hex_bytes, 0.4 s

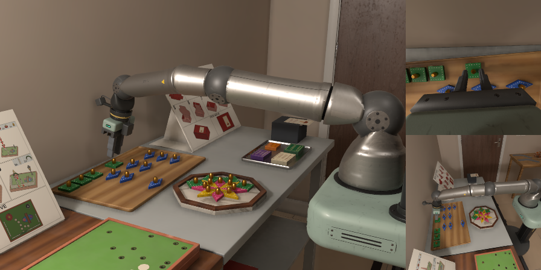R -282 472 1402, -22 97 10, 43 0 90, 26. Camera 526, 0 28 96, 100 -1 0

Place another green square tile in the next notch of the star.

7B2803929800800800C3F
